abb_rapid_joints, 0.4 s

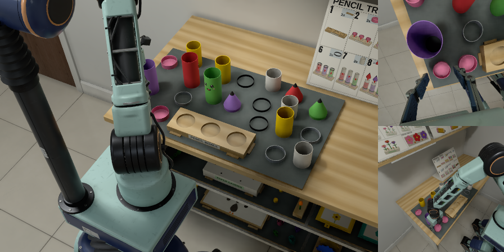R joints -33 34 9 110 -8 37 47, 385 296 73, 0 0 -100, 0 -100 0, 75. Torso joints 339. Base. Camera -486 -511 1189, 55 38 -74, 50 -86 -8
MoveAbsJ [-32.8,33.8,8.8,110.1,-8.4,36.8,46.7], vmax, fine, tool0;
g_MoveTo 75.2;
Set_torso [338.7];
Set_base [0.0,0.0,0.0];

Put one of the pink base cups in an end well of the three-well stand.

MoveAbsJ [-33.1,35.1,8.4,110.7,-8.7,34.9,47.0], vmax, fine, tool0;
